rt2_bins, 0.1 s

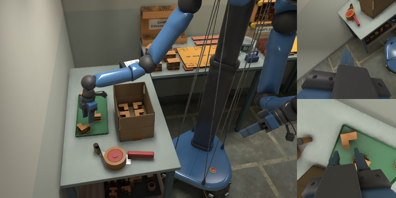R 530 -563 94, 16 -6 -98, -36 -93 0, 45. L 506 189 337, 36 -67 -65, -85 5 -52, 0. Base. Camera 1234 98 1048, -69 -30 -66, -43 90 3

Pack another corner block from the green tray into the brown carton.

0 130 127 114 128 128 128 132 128 128 128 128 128 128 255 128 128 128
